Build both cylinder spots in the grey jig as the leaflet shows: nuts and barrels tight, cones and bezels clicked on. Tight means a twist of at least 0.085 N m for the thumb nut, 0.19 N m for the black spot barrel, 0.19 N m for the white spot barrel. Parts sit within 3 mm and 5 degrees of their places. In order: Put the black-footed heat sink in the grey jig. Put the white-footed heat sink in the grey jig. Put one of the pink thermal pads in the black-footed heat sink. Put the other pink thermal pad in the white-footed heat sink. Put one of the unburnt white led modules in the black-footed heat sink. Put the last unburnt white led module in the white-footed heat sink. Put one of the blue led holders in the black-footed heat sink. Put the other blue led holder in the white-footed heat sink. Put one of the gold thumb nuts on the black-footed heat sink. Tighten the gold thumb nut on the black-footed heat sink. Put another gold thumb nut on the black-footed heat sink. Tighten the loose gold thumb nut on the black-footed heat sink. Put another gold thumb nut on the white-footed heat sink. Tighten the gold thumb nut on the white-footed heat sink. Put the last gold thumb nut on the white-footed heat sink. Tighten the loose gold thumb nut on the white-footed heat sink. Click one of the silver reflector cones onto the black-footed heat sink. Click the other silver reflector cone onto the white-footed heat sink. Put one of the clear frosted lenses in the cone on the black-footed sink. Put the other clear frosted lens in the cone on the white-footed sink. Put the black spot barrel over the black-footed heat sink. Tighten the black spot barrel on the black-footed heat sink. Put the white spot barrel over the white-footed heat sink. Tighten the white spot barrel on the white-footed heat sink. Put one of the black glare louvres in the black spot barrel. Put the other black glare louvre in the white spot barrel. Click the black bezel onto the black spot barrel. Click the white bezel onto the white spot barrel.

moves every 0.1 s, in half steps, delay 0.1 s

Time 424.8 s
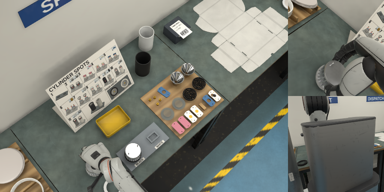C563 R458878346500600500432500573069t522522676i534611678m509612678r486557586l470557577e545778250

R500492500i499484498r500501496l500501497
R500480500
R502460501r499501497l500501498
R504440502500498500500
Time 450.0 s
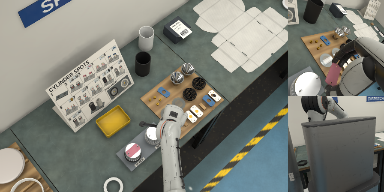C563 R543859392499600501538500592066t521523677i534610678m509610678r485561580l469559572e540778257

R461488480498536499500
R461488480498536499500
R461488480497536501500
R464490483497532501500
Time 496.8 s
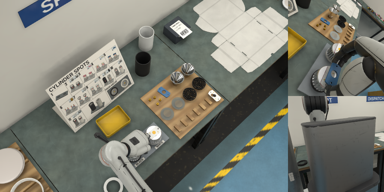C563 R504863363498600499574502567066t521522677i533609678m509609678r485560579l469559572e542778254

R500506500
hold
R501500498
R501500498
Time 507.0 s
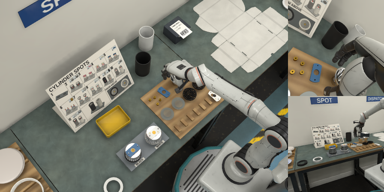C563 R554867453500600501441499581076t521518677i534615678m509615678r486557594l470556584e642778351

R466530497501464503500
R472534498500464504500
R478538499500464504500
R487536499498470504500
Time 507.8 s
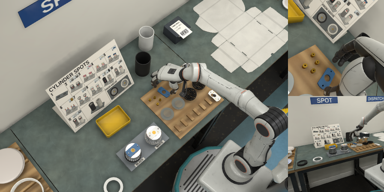C563 R545880452498600502413498549076t521518677i534615678m509615678r486557594l470556584e634779362

hold
hold
R504508495
R507518490
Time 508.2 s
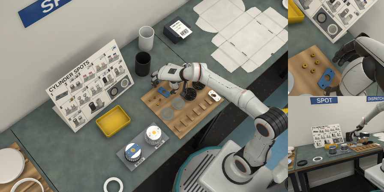C563 R545880452498600501413497549076t521518677i534615678m509615678r486557594l470556584e635779362

R506524492
R504526497
R502522501
R500514500
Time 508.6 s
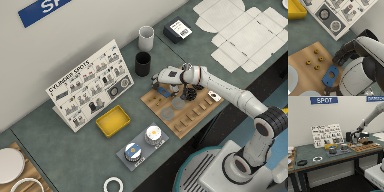C563 R546885451498600501413497549076t521518677i534615678m509615678r486557594l470556584e634779362

R501506498
hold
hold
hold
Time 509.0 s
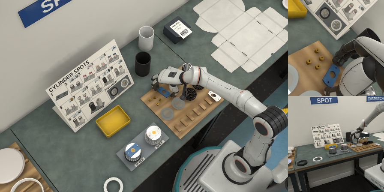C563 R546886451498600501413498549076t521518677i534615678m509615678r486557594l470556584e634779363

hold
Rt500503500i500497500m500497500
Rt500505500i500495500m500495500
Ri500495500m500495500
R500504500t500505500i500495500m500495500
Ri500495500m500495500
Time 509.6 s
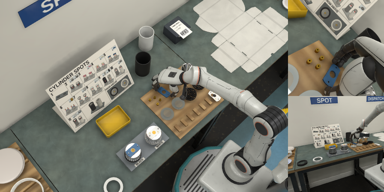C563 R546886451498600501413498549070t521519677i534610678m509611678r486557594l470556584e634779363

hold
Rt500503500i500499500m500499500
Rt500507499i500498499m500498499r500500497l500500498
Rt500510499i499497499m500497499r500500496l501500496
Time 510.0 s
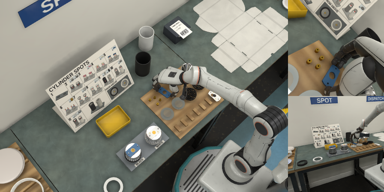C563 R546886451498600501413498549066t521519677i534606678m509606678r486557594l470556584e634779363

Rr500500496l501501496
Rt500507500i500498500m500498500r500500496l501501496
Ri500498500m500498500r500500496l501501497
Ri500497500m500497500r500501496l500501497
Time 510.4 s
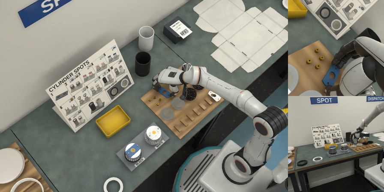C563 R546886451498600501413498549061t521523676i533604677m509605677r486557588l470557579e634779363

Rt501507499r500501496l500501497
hold
R501504498500502500500t501508499m500497499r499502498
R501504498500510500500
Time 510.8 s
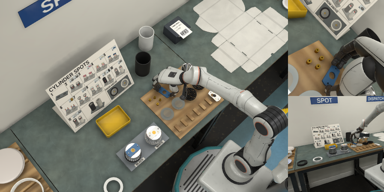C563 R546886451498600501413498549059t521523676i533603677m509604678r486558584l470558576e634779363

R499504497500520500500t500507500
R499504497500524500500
R499504497500526500500
R497506496500526500500
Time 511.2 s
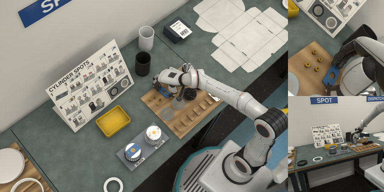C563 R546886451498600501421498562059t520524677i534603678m509604677r486559583l469558576e634779361

R497506496500526500500
R497506496500526500500t503507499i500498500r500501499l500500499
R499506497500526500500t503506499m500497500
R499506497500524500500
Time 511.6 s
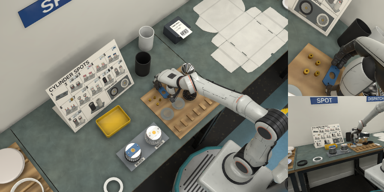C563 R545886451498600501435498576058t520524676i534603678m509604677r486560583l469558575e635778360

R499506497501526498500t501505500
R499506497501526498500
R499506497501526498500
R501506498498526499500
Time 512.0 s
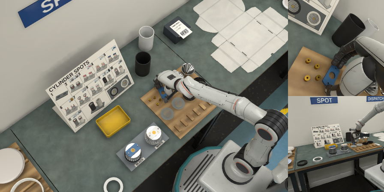C563 R545886451498600502451497587059t521524677i534603678m509604678r486560582l469558575e634778359

R501506498498526499500i500499500m500498500r500499501l501500501
R501506498501526498500t501504500l501500502
R498506499501526498500t500503500r500499502
R498506499498526499500r500499503l501499502
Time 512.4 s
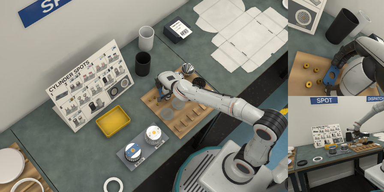C563 R544886450499600503469497595059t521524677i534603678m509604678r486559584l469558576e633779359

R500506500498524499500t501502500i499500500m500499500r500499503l501499503
R501506498501516498500r500499503
Rr500500502l500500502
R503506499t501500500i500502500m500501500r500500503l500500502
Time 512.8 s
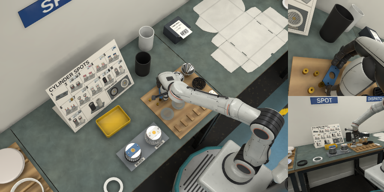C563 R544886450499600503482497598059t520524677i533603678m509604678r486558587l470557579e630779361

Rt501498500i501507500m500506500r500500503l500500502
Rt501496500i501510500m500509500r500500503l500500502
Rt501495500i500508500m500508500r500500503l500500502
R503504499500500500500l500500502
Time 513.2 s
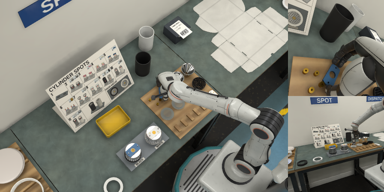C563 R544886450500600502482498598067t520523676i534612678m509612678r486558591l469557582e630779361

R503504499t501494500m500501500r500499502
Rt502494500l501499501
Rt501494500l501499501
Rl501499501
Rt501495501
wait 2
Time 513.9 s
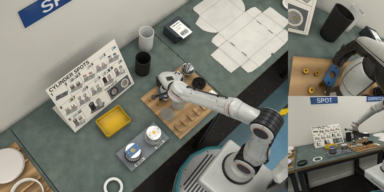C563 R544886450499600502482498598074t521519676i533614678m509614678r486557594l470555584e630779361

R503496499
R503488499
R503474499t500501500
R503466499t499503500
